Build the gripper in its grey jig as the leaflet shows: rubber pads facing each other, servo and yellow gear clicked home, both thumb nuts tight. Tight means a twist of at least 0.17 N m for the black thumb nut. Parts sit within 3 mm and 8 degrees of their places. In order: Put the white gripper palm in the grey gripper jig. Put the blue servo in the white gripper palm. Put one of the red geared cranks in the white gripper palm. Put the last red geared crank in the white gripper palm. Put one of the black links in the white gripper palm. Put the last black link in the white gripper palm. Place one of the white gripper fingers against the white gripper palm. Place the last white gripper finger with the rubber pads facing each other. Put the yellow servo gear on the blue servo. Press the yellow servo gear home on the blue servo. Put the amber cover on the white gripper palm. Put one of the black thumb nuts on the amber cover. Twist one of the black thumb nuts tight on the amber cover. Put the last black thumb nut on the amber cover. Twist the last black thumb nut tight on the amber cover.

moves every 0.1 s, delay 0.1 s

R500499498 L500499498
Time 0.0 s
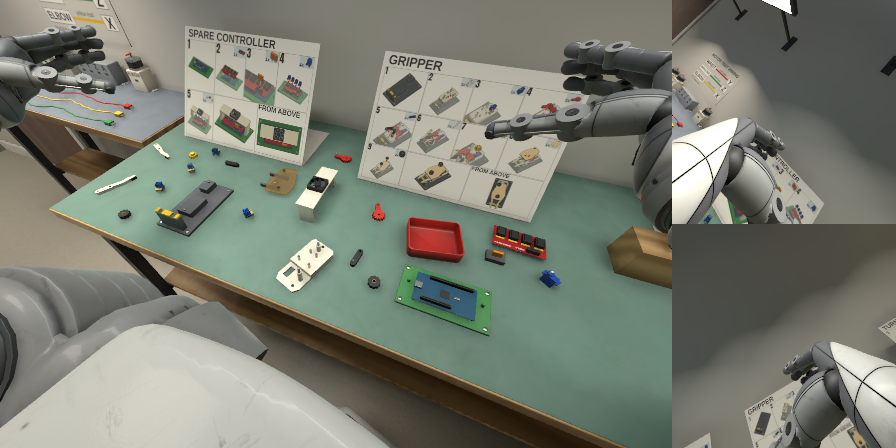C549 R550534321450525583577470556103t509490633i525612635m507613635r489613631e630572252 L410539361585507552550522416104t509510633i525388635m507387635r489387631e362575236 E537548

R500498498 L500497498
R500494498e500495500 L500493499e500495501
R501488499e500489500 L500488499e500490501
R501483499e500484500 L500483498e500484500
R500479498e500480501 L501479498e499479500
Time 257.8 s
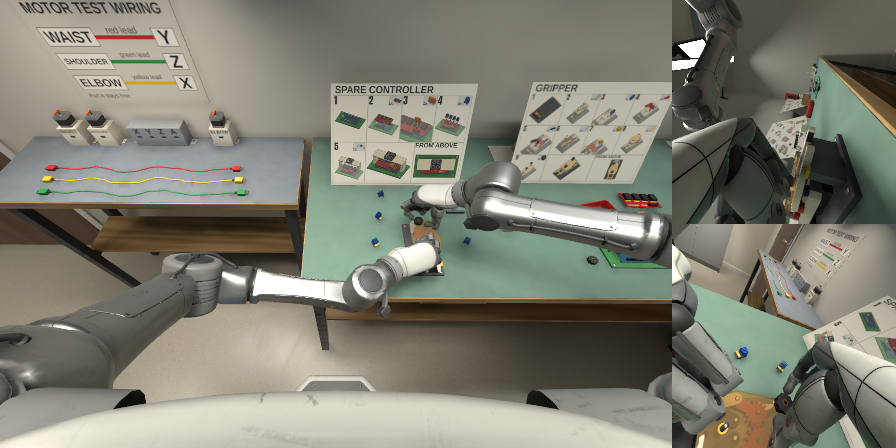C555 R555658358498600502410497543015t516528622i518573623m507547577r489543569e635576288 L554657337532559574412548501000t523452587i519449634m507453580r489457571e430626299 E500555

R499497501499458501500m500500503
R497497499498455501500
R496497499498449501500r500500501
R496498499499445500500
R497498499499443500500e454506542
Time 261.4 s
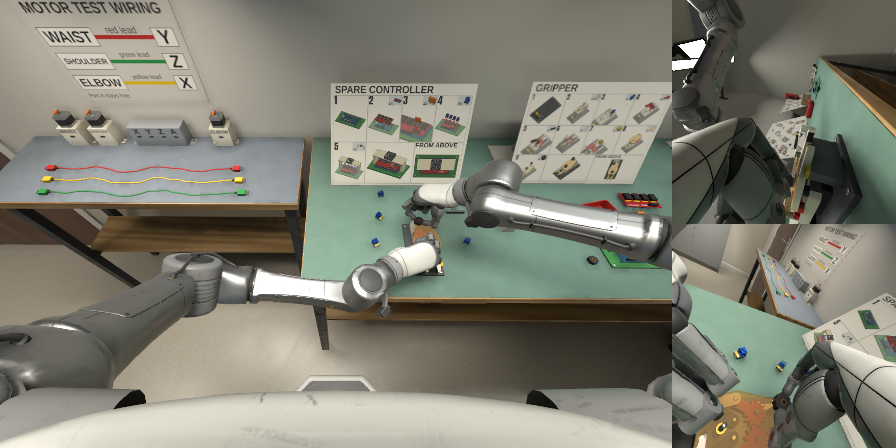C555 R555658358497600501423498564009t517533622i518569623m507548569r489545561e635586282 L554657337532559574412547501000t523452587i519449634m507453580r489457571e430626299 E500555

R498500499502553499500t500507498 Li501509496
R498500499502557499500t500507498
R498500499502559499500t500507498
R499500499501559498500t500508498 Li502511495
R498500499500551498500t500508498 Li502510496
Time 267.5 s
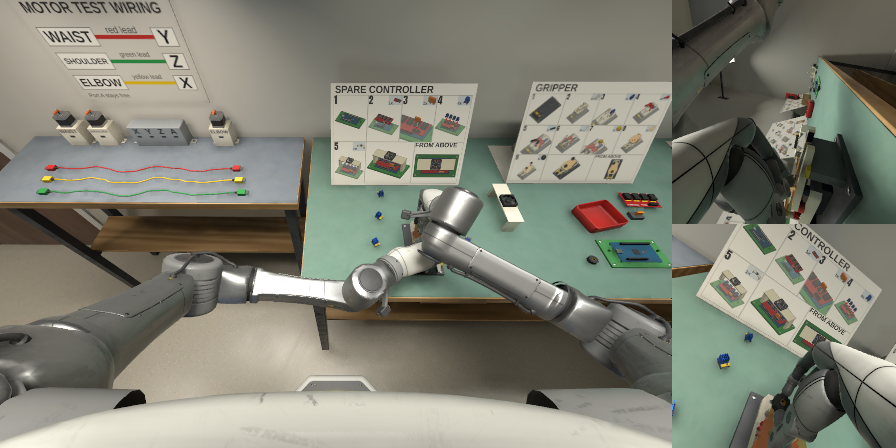C555 R555658358500600504536497593009t517533622i518568623m507548568r489546561e609626272 L554657338532559574412548501000t522452587i519449634m507453580r489457571e430626300 E500555

R498499499500535498500t500508497
R499499499500520498500t500508497
R499499500t500508498
Rt500507498
Rt500508498 Li501509496
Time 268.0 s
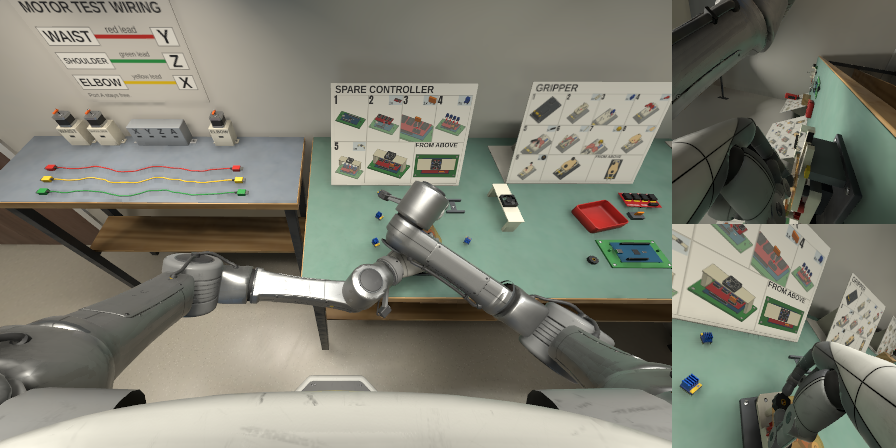C555 R555658357502600503564496576009t517533622i518569623m507549567r488546560e597632275 L554657337532559574412548501000t522452587i519449634m507453580r489457571e430626299 E500555

Rt500506498i501495498
Rt500502500i500498500 Li501508497
R500498500500497499500t500499500i500501500 Li502509496
R500497500500486500500e519490498
R500498500500472500500t500499500 Li501509497
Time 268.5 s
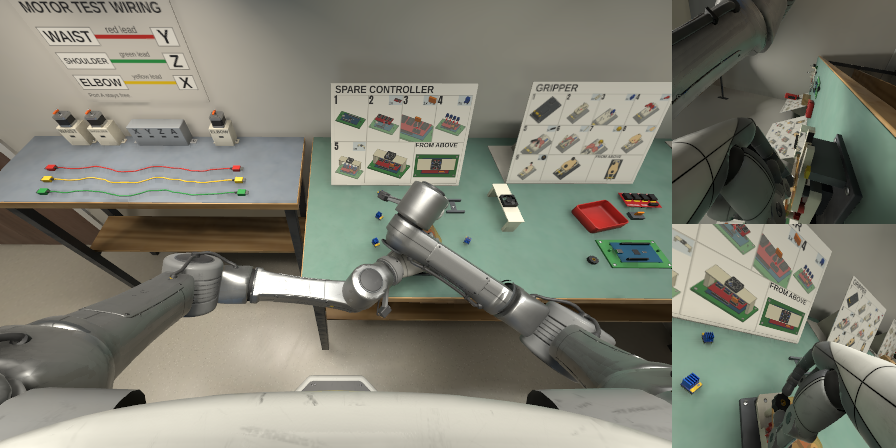C555 R555657357503600503561495579011t517532622i518570624m507549567r488546560e597632275 L555657337532559574412548501000t522452587i519448634m507453580r489457571e430626299 E500555

R501500500500458500500i500501500 Li501511496
R501500500500448501500t500498500i500503500e559461488 Li502511496
R501500500499443501500 Li502510496
R501499499499443502500t500498499
R500498500500446502500 Li501508497
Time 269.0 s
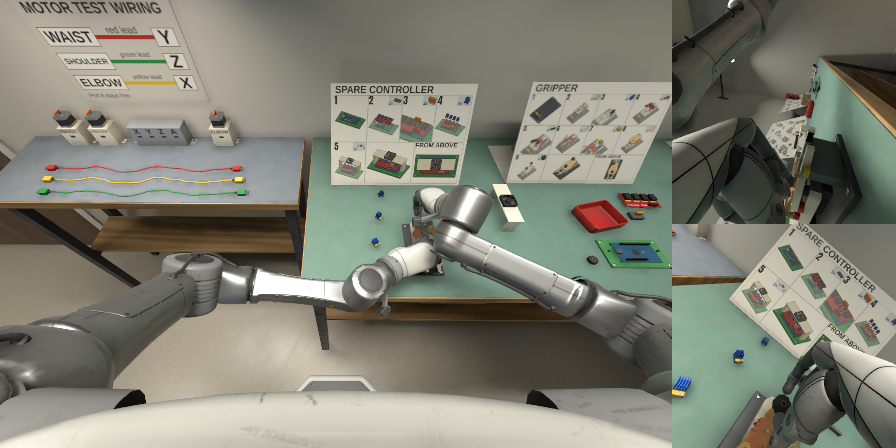C555 R555658358501600503472497596015t516529622i518572623m507549567r488546560e626610272 L554657337532559574412547501000t522452587i519450634m507453580r489457571e430626299 E500555

R499498500500449502500t500499500i499500500m500499505r500498504
R500499500499452502500m500498508r500499506
R501498500499454502500m500499509r501499506 Li501507497
R502498501499457502500i500501500m500500506r501499506
R501497501499458502500m500500505r501499505
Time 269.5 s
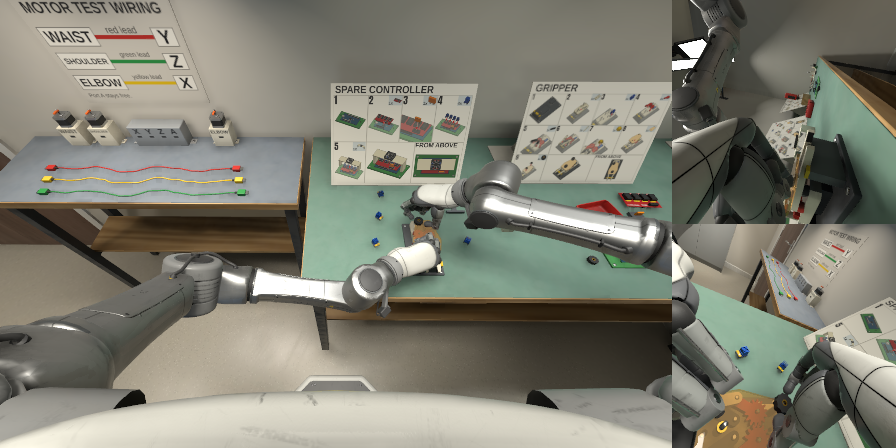C555 R555658358498600503412497548015t516528622i518573623m507547576r489545566e635585283 L554657337532559574412547501000t522452587i519449634m507453580r489457571e430626299 E500555

R498497500499456501500r500499504 Li501506498
R497497499498454501500
R497498499498449501500
R497498499498445500500
R497498499498442500500
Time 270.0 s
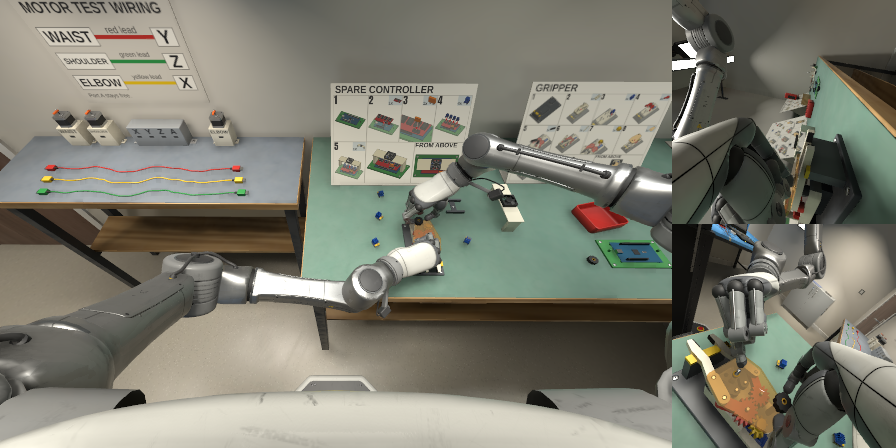C555 R555658358496600499410496457016t516528622i518574623m507547580r489544571e622579303 L554657337532559574412547501000t522452587i519449634m507453580r489457571e430626299 E500555

R497498499499441499500e450503541
R497499499499441499500
R498499499499443498500
R499499498499452498500e463496524 Li501507497
R499499498499464498500
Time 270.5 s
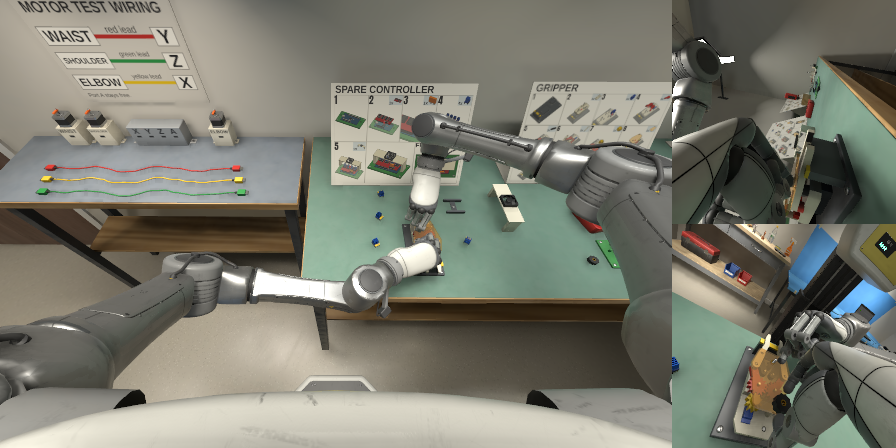C555 R555657357498600496487496401016t516528622i518574623m507547580r489544571e601580319 L554657337532559574412548501000t522452587i518448635m507453580r489457571e430626299 E500555

R499499499499479499500e483493511
Li501509496
Li501507497
R500500499500500499500
Li501506498
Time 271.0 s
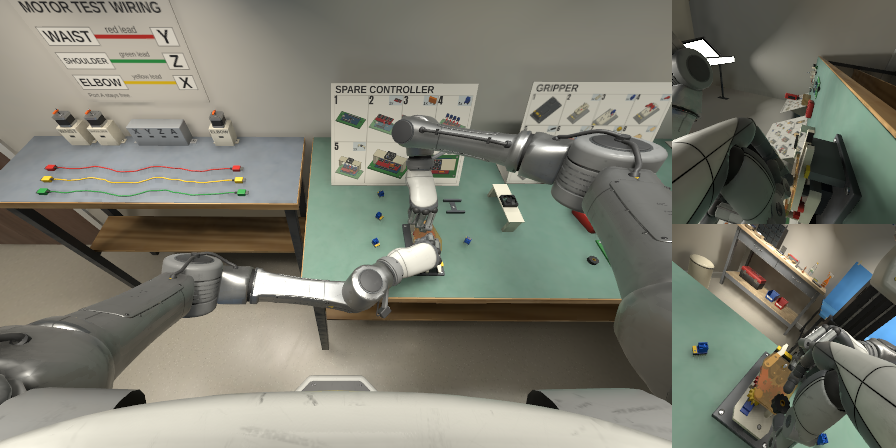C555 R554657357500600495505495400016t516528622i518574623m507547580r489544571e598578321 L554657337532559574412548501000t523452587i518447635m507453580r489457571e430626299 E500555

R500499499 Li500505498
Rt500502500i500499500 Li501506498
Rt501505500i501496500 Li501508497
R500500500500501500500 Li501507497
R500500500500502500500t501505500i500496500 Li501509497
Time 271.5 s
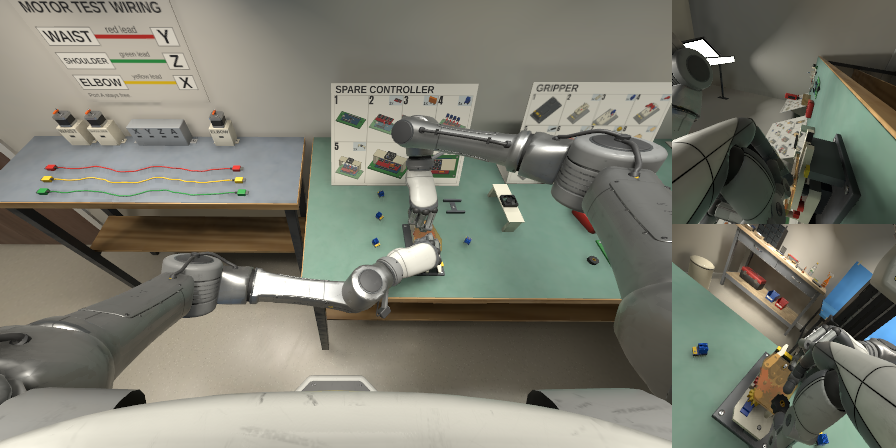C555 R555657357501600495505495400011t517531622i518571623m507547580r489544571e598578321 L554657337532559574412548501000t523452587i518447635m507453580r489457571e430626299 E500555

R500500499500506500500t500499500i500496500
R500500499500517500500t500501500i499500500 Li501508497
R501501499500529500500t500504499i500498499 Li502510496
R501501500500543500500t501508498i501495498m500500497r500500497e525503484
R501500500501553500500t500508498i501493498 Li501508497
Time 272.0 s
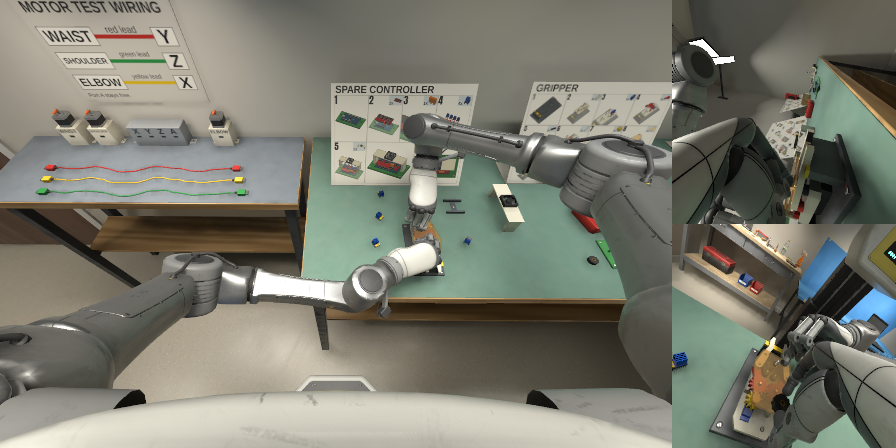C555 R554658357500600496465496406009t517533622i518569623m507547579r489544570e604579317 L555657337532559574412548501000t522452587i519449634m507453580r489457571e430626299 E500555

R501500499501558501500t500507498m500500496r500500497e543500471
R501500499501558501500t500507498i501493498m500500497r500500497
R501500499500557501500t500508498m500500497r500500497
R501500499501554501500t500508498m500500497r500500497e539493464
R501500499501550501500t501508498m500500497r500501497 Li501506498
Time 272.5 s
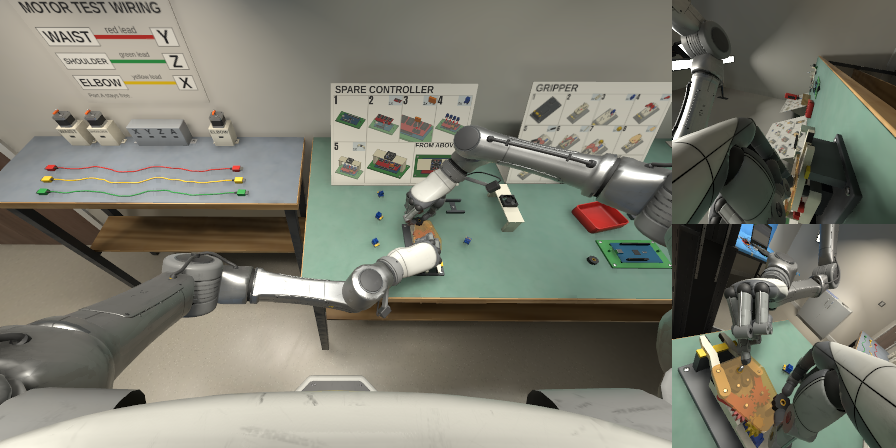C555 R555658358498600498402498481008t517533622i518569623m507547574r489544565e625576300 L554657337532559574412547501000t522452587i519449634m507453580r489457571e430626299 E500555

R501500499502547501500
R501501499502543501500t500507498m500500497r500501497e521499472
R499501498501541502500e516522466
R498501497501542501500t500507498m500501497r500501498e509550458
R498501497502545500500
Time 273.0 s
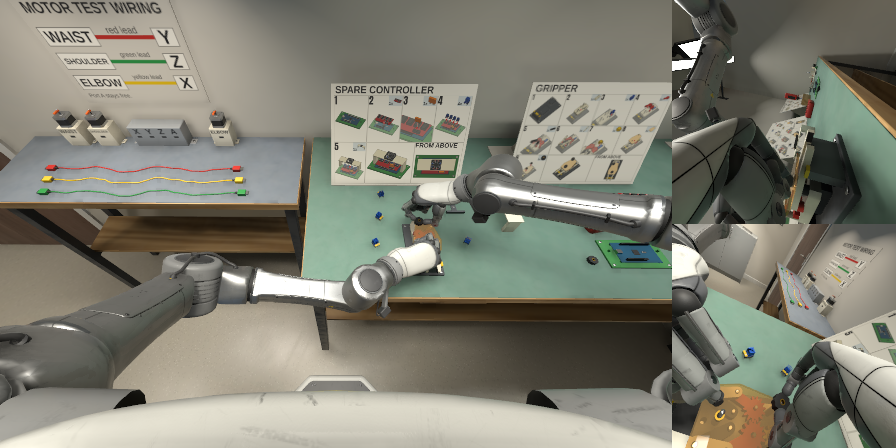C555 R555658358497600500413498550008t517534622i518569623m507547570r489545561e635577288 L554657337532559574412548501000t522452587i519448635m507453580r489457571e430626299 E500555

R499501498502548500500e487569460
R499500499502551500500
R499501499502555499500
R498501499502558499500
R498501499501558498500e443555504
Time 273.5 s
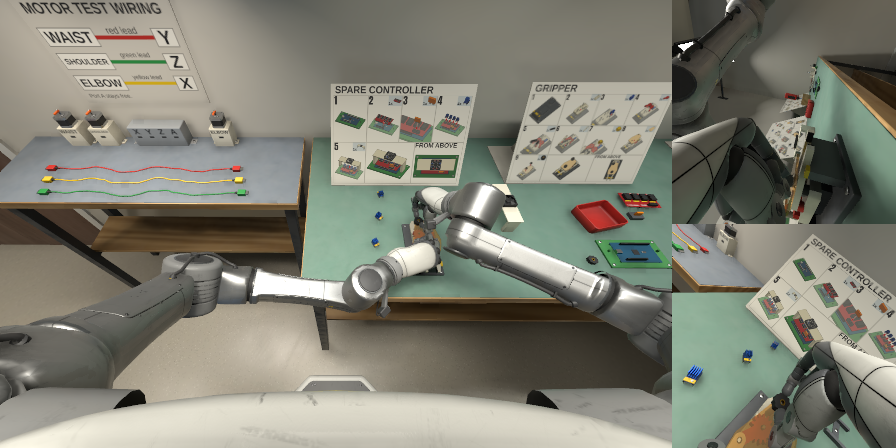C555 R555658358499600503486497599008t517533622i518569623m507548568r489546561e627610271 L554657337532559574412547501000t522452587i519448635m507453580r489457571e430626299 E500555

R498501499501557498500
R498500499501547498500
R498500499500535498500e456520515 Li501508497
R499501499499519498500
R499501500499507498500
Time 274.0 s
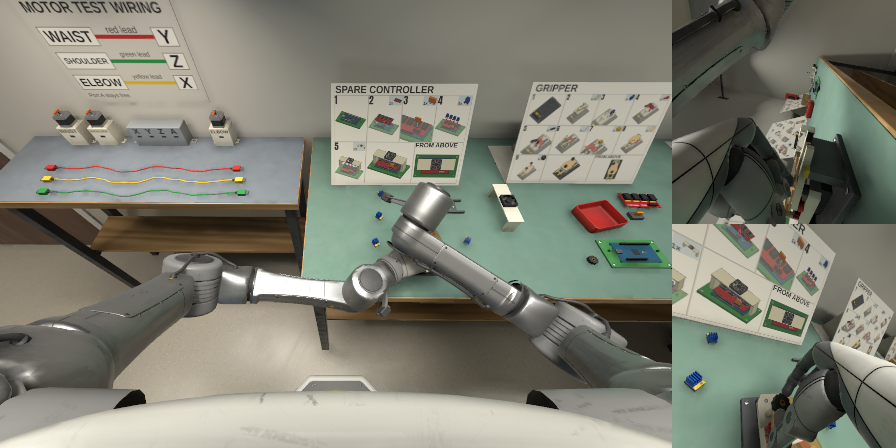C555 R556658357502600503563496577009t517533622i518568623m507548568r489546561e599631275 L555657337532559574412548501000t522452587i518448635m507453580r489457571e430626299 E500555

R499500500
hold
Rt501506499i501495498r500501499
Rt500502500i500498500r500501500
R500499500500497500500t500499500i500501500r500499500
R500499500500486500500r500499501
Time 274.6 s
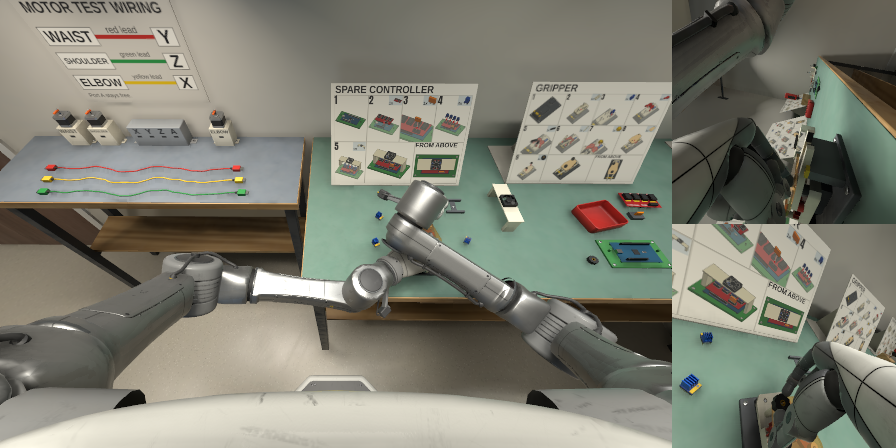C555 R555658357503600503564496577009t517533622i518568623m507548568r489546560e598631276 L554657337532559574412548501000t522452587i518448635m507453580r489457571e430626299 E500555

R500499500500472500500t500499500 Li501508496
R501499500500458500500i500501500e550472488
R501499500500448501500t500497500i500503500
R501499500500443501500e559450492
R500499500500442502500 Li500504499
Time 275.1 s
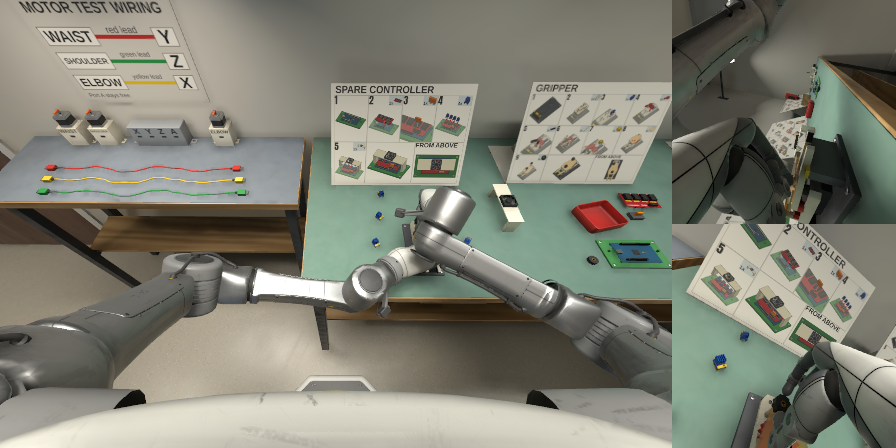C555 R555658358502600503513497599013t516530622i518571623m507548568r489545561e616620272 L554657337532559574412548501000t523452587i518447634m507453580r489457571e430626299 E500555

R500498500500445502500m500499505r500499504 Li502509497
R500498500500449503500i499501500m500499508r500499506 Li501505498
R500498501499452503500m500498508r500498507 Li501509496
R501498501499455502500m500500506r500499506 Li502511496
R501497502500457501500m500500504 Li502512495
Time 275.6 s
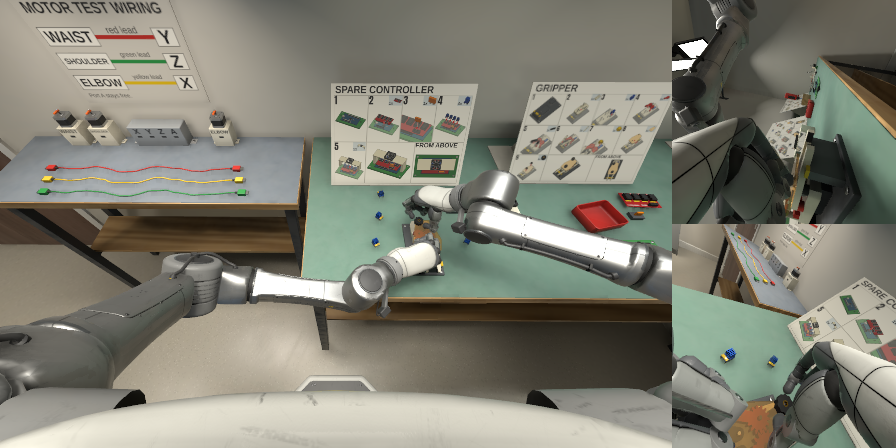C555 R555658358498600502421497561015t516528622i517573623m507546576r489544568e635584283 L554657337532559574412548501000t523452587i518447635m507453580r489457571e430626299 E500555

R501497502500458501500m500501503 Li502513495
R499497501499456501500r500500501 Li502510496
R497496499498453501500r500500501 Li502510496
R496496499498449501500
R496497500498445501500
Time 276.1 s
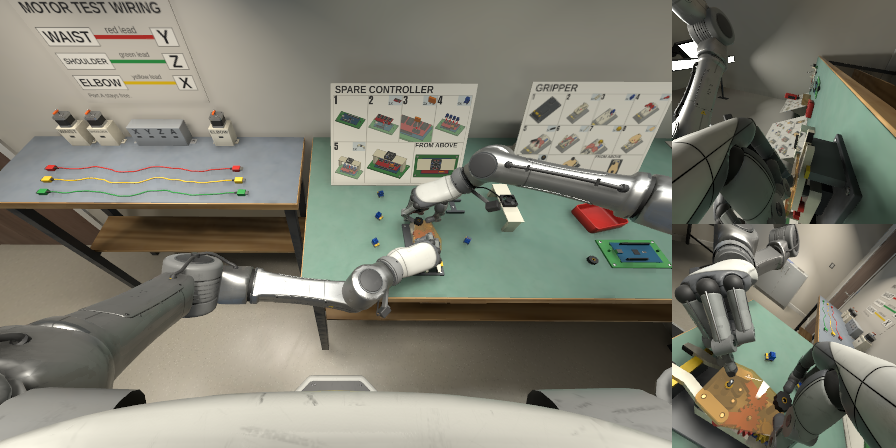C555 R555658358497600501400497494016t516528622i517574624m507547580r489543571e629576296 L554657337532559574412548501000t522452587i519449634m507453580r489457571e430626299 E500555

R497498500499442500500
R497499499499441499500e450503540
R497499498499441498500
R498498499499443498500
R499498499499452498500e463497523
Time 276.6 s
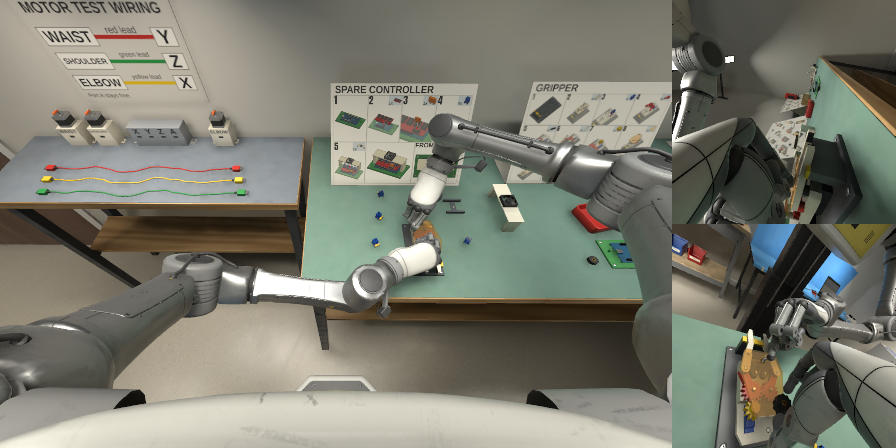C555 R555658357497600497453496412016t516528622i517574624m507547580r489543571e608580314 L554657337532559574412548501000t522452587i519450634m507453580r489457571e430626299 E500555

R499498499499463499500 Li501508497
R499499499500479499500
R499499499500492499500 Li501507497
Li501507497
Li501506497
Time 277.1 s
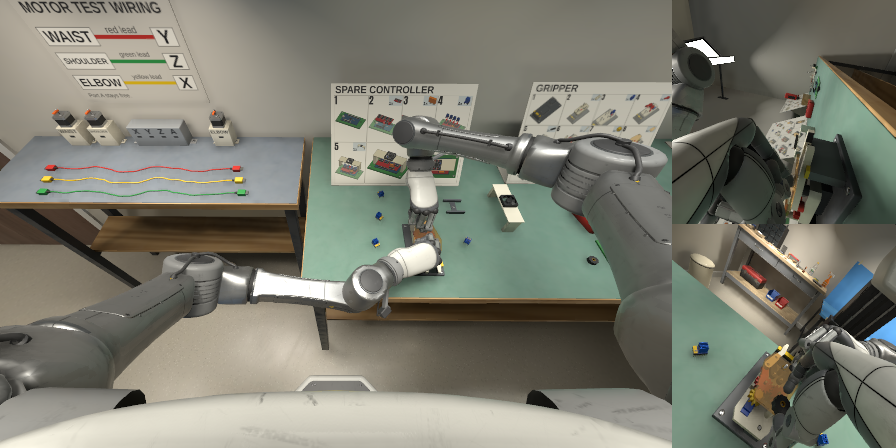C555 R555657357500600496506496400016t516528622i517574624m507547580r489543571e598579321 L554657337532559574412547501000t522452587i519449634m507453580r489457571e430626299 E500555

Rt500502500i500498500 Li501507497
Rt501505500i501495500
R499500500
R499500500500502500500t501505500i501495500 Li501506497
R500500499500506500500t500499500i500495500
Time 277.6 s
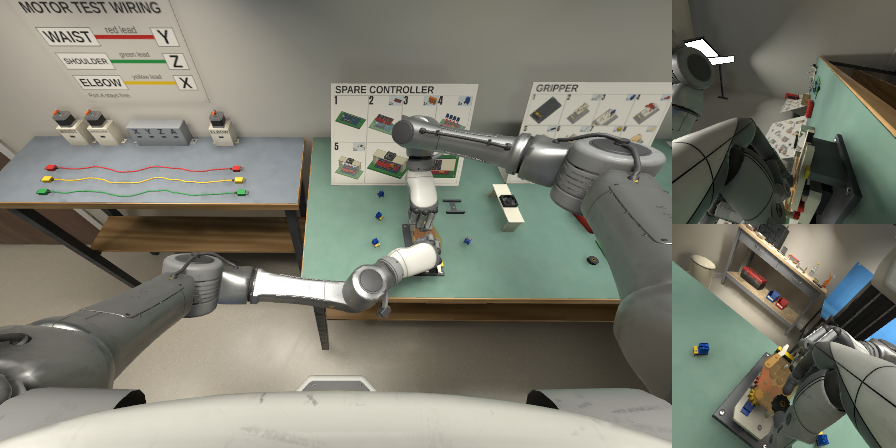C555 R554658357500600495506495400010t517532622i518570624m507547580r489543571e598579321 L554657337532559574412547501000t522453587i519449634m507453580r489457571e430626299 E500555

R500500499500516500500t500502499i500498499 Li501505498
R500500499500527500500t500506498i500495497m500500498r500500498
R500500500500541500500t501509498i501494497m500500496r500500497e523502486 Li501504498
R500500500500552500500t501509498r500500497 Li500503498
R501500500500558500500t501508498i501494498m500500497r500500497
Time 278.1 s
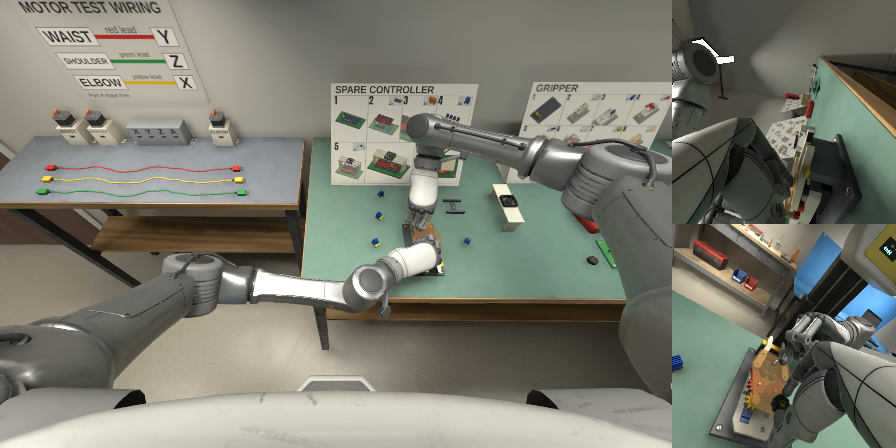C555 R554658357499600496459496409008t517533622i518568623m507547577r489543569e608580314 L555657337532559574412548501000t522453587i519449634m507453580r489457571e430626299 E500555

R501500499500559501500t500507498m500500497r500500497e545499465 Li500502499
R501500499501558501500t500507498m500500497r500500497
R501500499501556501500t500507498m500500497r500500497 Li500501499
R501501499501551501500t500507498m500500497r500501497e534492466 Li500500499
R501501499501546501500 Li500500499
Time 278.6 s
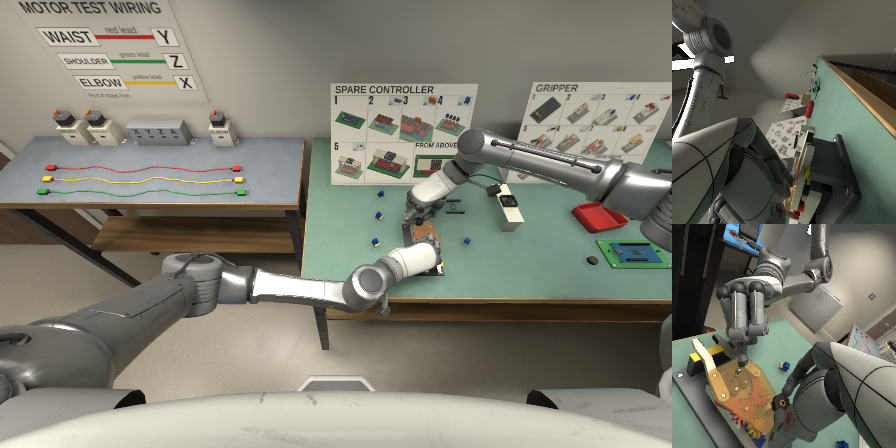C555 R555658358497600498401497488008t517533622i518568623m507547573r489544564e628577297 L554657337532559574412547501000t522453587i519449634m507453580r489457571e430626299 E500555

R501501499502543501500t500507498m500500497r500501497 Li500499500
R500501498502541501500e517515468 Li499499500
R499501497501542501500e510541461 Li499498500
R499501498501545501500t500507498m500501498r500502499
R499501498502548500500 Li499498500
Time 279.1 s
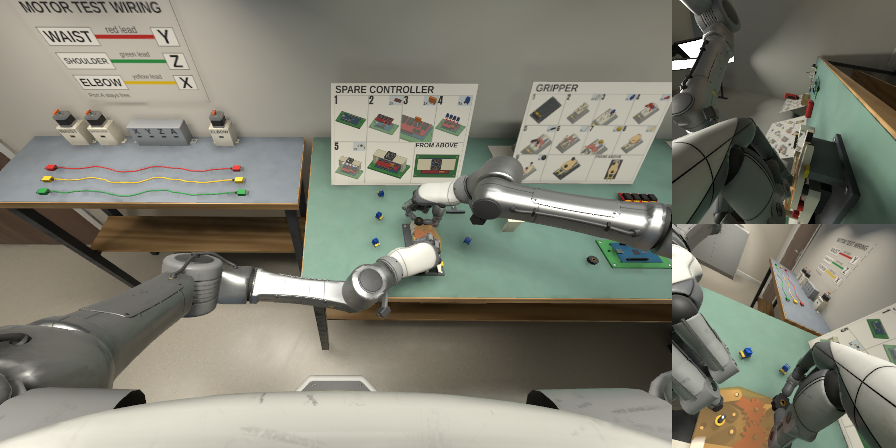C555 R555657358497600500416498555008t517534622i518568623m507547569r489545561e636582284 L554657337532559574412547501000t522452587i518447635m507453580r489457571e430626299 E500555

R499501499502551499500t500506499i501495499 Li499497500
R499501499502555499500t500504499i501497499m500500501r500500501
R499501499502558499500t500504499i500497499m500500503r500499502 Li499497500
R499501499501558499500 Li499497500
R498501499501557498500t500505499m500500503r500499502 Li499497500
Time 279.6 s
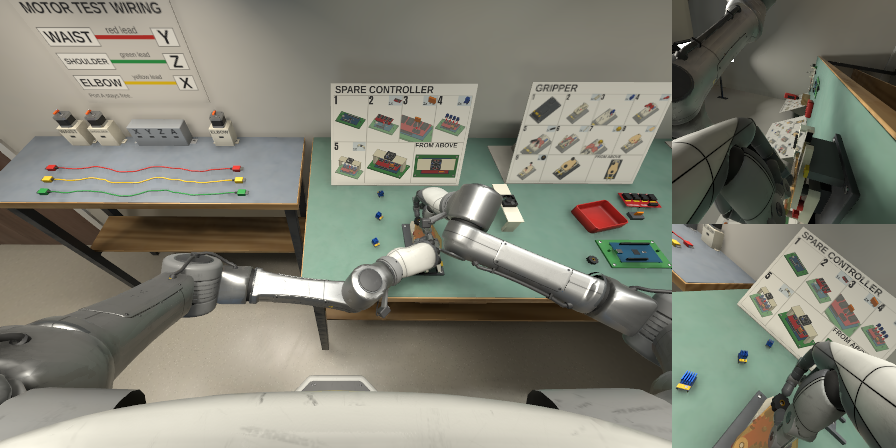C555 R555657358499600503494497600009t517533622i519568623m507548569r489546561e623614271 L554657337532559574412547501000t522452587i518447635m507453580r489457571e430626300 E500555

R498501499500549497500e442535516 Li499497500
R497501499500537498500t500505499i500498500r500499502 Li499496500
R498501500500521498500t500505499
Rt500505499
R500501499t500505499
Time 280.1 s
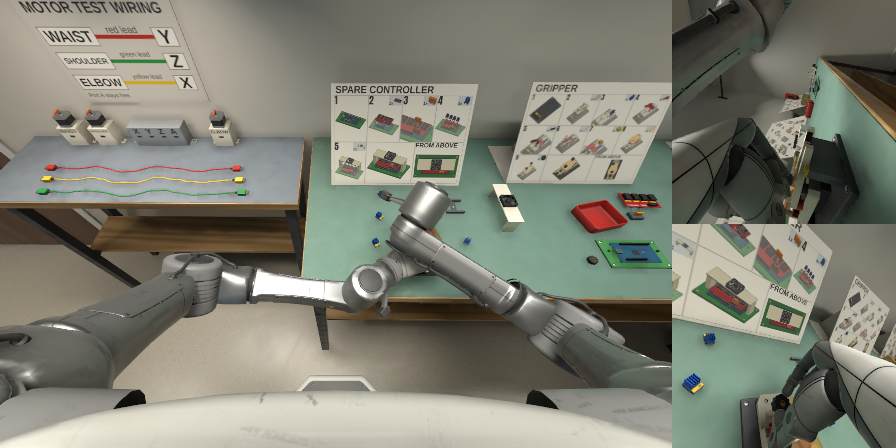C555 R556658357502600504564496577009t517533622i518568623m507548572r489545564e599631276 L554657337532559574412547501000t522452587i518446635m507453580r489457571e430626299 E500555

hold
Rt500504499
R499500499t500502500i500499500
R499499500499498500500t500499500i500501500 Li499496500
R500499500499487500500
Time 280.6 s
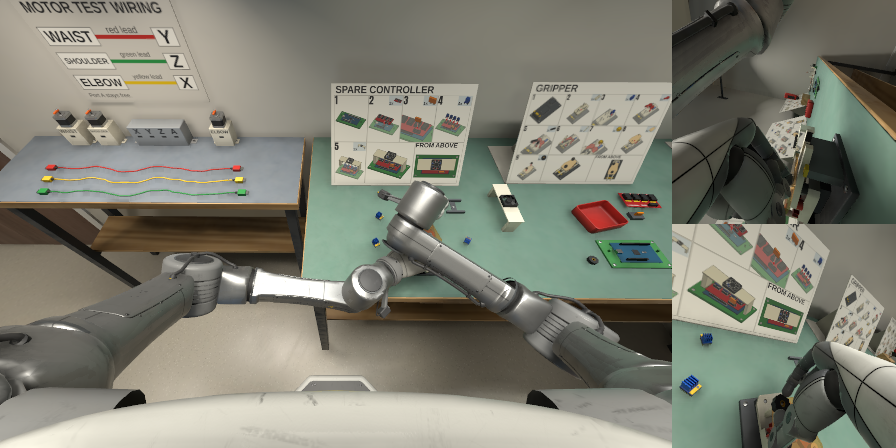C555 R555657357503600504564496577009t517533622i518568623m507548572r489545564e599630276 L554657337532559574412547501000t522452587i518446635m507453580r489457571e430626299 E500555

R501500500500474500500t500499500i500501500e532484493
R501500499500460500500t500499500i500501500
R501500500500449500500t500497500i500503500
R501499500500444501500t500497500e558452491
R501498500500443502500t500497500
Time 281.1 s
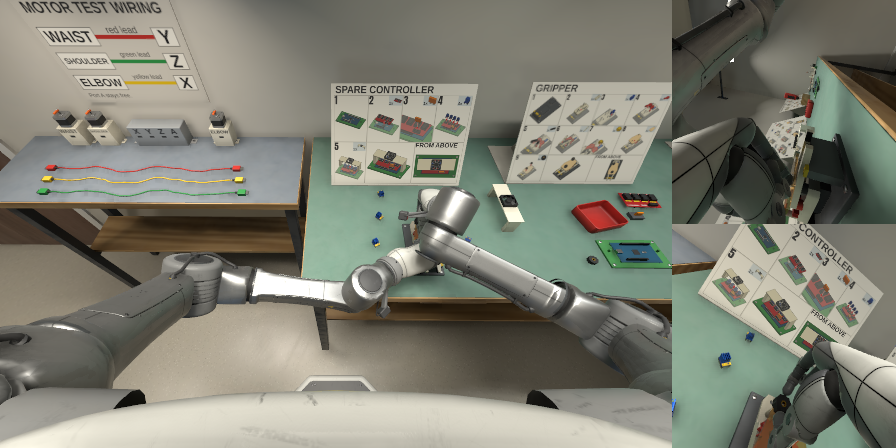C555 R555658358502600503495497600014t516529622i518572623m507548572r489545564e622615272 L554657337532559574412547501000t522452587i518446635m507453580r489457571e430626299 E500555

R500498500500446502500t500499500m500499503r500499503
R499498500500449502500i499501500m500499505r500499505
R500498500499451502500m500500506r500499505
R501498501499454502500m500500505r500500504
R502498502499457502500 Li499495501
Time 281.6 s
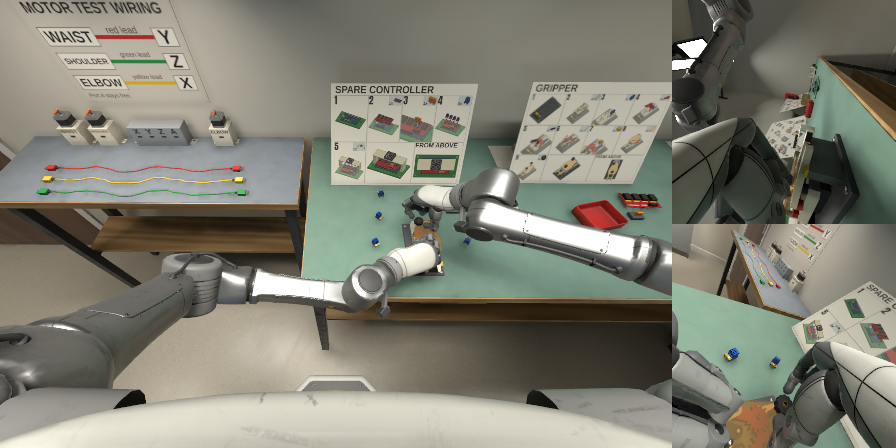C555 R555658358499600502423498563016t516528622i518573623m507547577r489543569e635591279 L554657337532559574412547501000t523452587i518446635m507453580r489457571e430626299 E500555

R501497502499458502500m500500502
R499497501499457501500
R497497499499455501500
R497497499499451501500
R497497500499447501500
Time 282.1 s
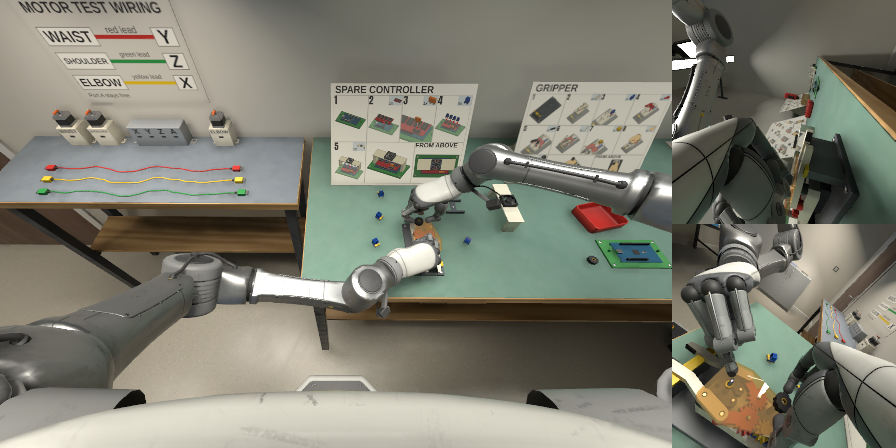C555 R555658358496600500402496482016t516528622i518573623m507547580r489544571e627577299 L554657337532559574412547500000t522452587i518446635m507453580r489457571e430626299 E500555

R497498500498443500500
R497499499498443499500e451504541
R497498499499451499500
R498498499499462499500
R500499499499477499500
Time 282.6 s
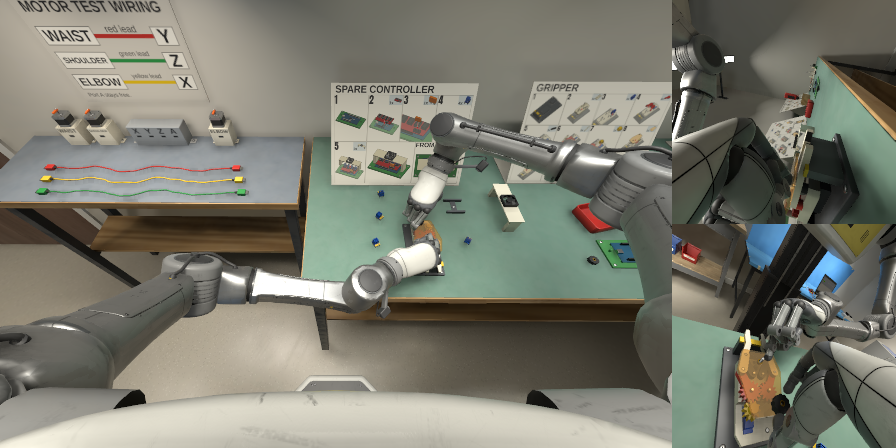C555 R555657357497600496452495412016t516528622i518573623m507547580r489544571e608579314 L554657337532559574412547500000t523452587i518445635m507453580r489457571e430626299 E500555

hold
R500500499500498499500
hold
Rt500501500
Rt501505500i501496500
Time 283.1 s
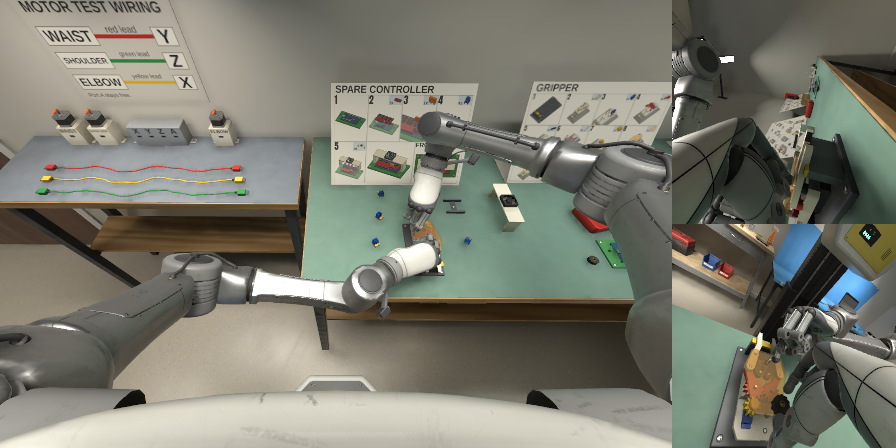C555 R555657357498600496459495409016t516528622i518573623m507547580r489544571e606579316 L554657337532559574412547500000t523452587i518446635m507453580r489457571e430626299 E500555

hold
R500500500500502500500t501505500i501496500
R500500500500505500500t500499500i500496501
R500500499500514500500t500499500i500496501
R500500499500526500500t500503499i500498499e518498488
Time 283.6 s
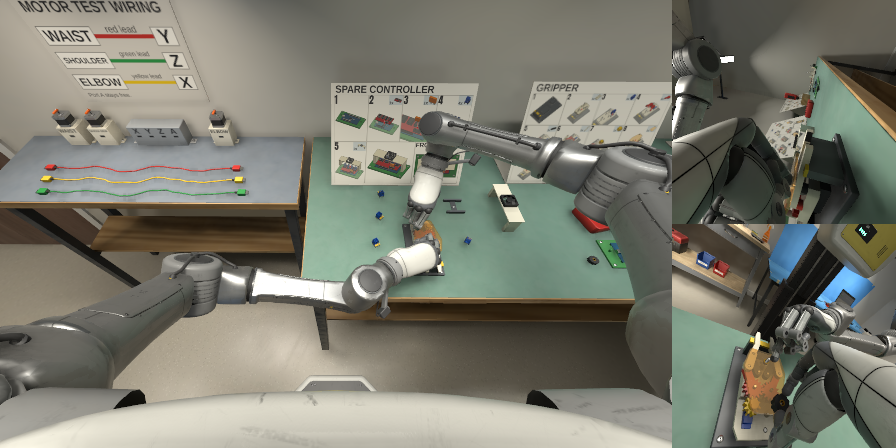C555 R554657357498600496454495411010t516531622i518569624m507547580r489544571e606579316 L554657337532559574412547501000t523452587i518445635m507453580r489457571e430626299 E500555

R501500500500541500500t501508498i501497497m500500498r500500498
R502500500501553500500t501510498i501495497m500500496r500500497 Li499496500
R503500499501557500500t501509498r500500497e544495462
R503500498501556501500t500508498m500500497r500500497
R502500499501552501500t500507498m500500497r500500497
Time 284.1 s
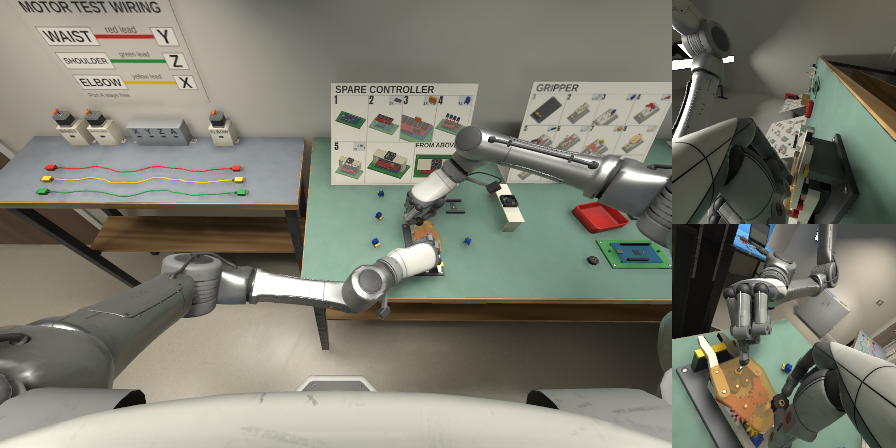C555 R555657358498600498404497473008t517533622i519568623m507547576r489544568e622578303 L554657337532559574412547501000t523452587i518446635m507453580r489457571e430626299 E500555

R501501499501548501500t500504499i500498499m500500497r500500497
R500501498501544501500t500503499i500497499m500500497r500501497e520504471
R500501498501542501500e515524466
R499500498502536501500
R499501498502530501500
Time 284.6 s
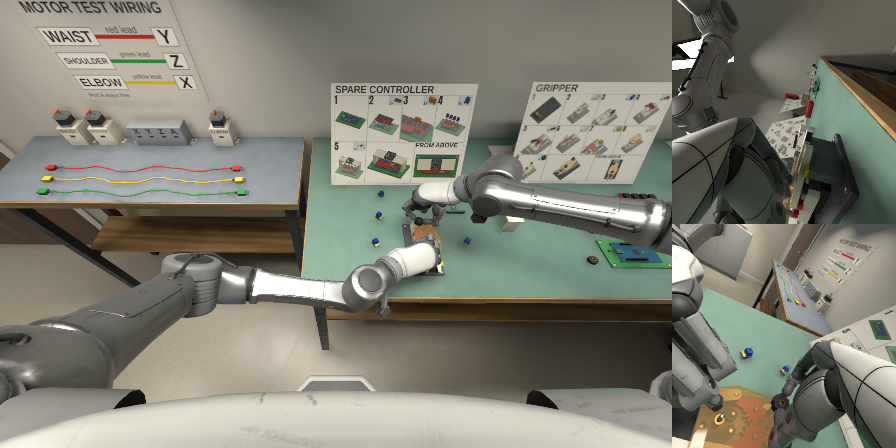C555 R555657358498600500415498552008t517533622i518568623m507547572r489545564e635578287 L554657337532559574412547501000t523452587i518446635m507453580r489457571e430626299 E500555

R499501499502519501500
hold
R499501499501502500500
hold
hold
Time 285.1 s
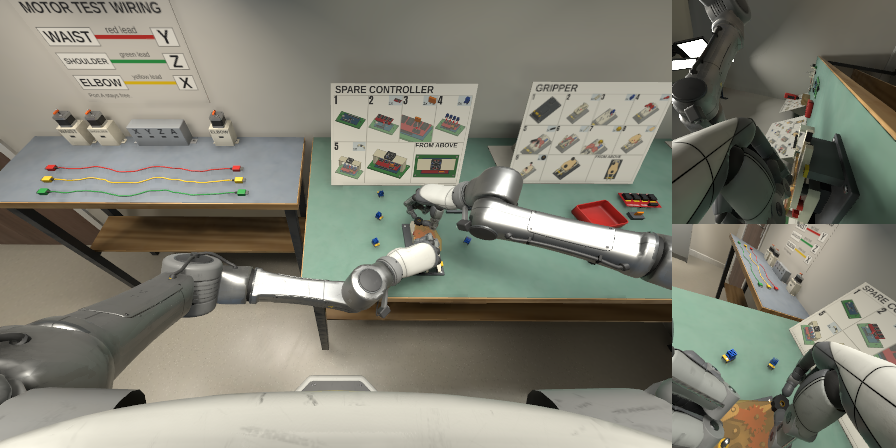C555 R555657358497600503429496570008t517533622i518568623m507547572r489545564e636588279 L554657337532559574412547501000t523452587i518446635m507453580r489457571e430626299 E500555

R500500500t500504499r500500501
R499500500500497500500t500502500i500499500r500500501
R499500499500489500500t500499500i500501500r500500499
R499500499500479499500r500500499
R500500500500471499500t500499500i500501500
R500500501499466500500t500499500i500501500e490469532
